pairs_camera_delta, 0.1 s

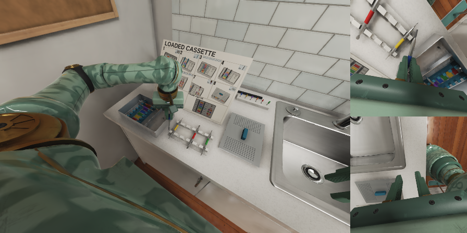R 358 156 256, 0 64 77, -41 70 -58, 30. L -25 0 509, 0 64 77, -100 0 0, 6. Base. Head 34 50. Camera 465, 0 -64 -77

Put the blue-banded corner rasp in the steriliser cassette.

R: position x=+0 y=+0 z=+0 | L: position x=-45 y=-22 z=+19 rotation rx=+0.0 ry=-11.9 rz=-13.5 grip=-6 | base forward=+0 left=+0 turn_left=+0.0
